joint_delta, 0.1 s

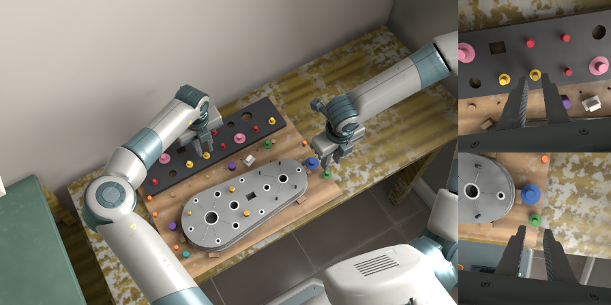R joints -47 140 42 135 103 -57 77, 438 -229 116, 0 0 -100, 0 -100 0, 28. L joints 103 15 -112 80 -74 74 -119, 674 49 75, 0 0 -100, 0 -100 0, 22. Torso joints 520. Base. Camera 52 203 1292, 42 -16 -89, -48 -87 -8

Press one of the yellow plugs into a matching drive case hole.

R500500500500501500500500 L497500498501497497502500 B500500500
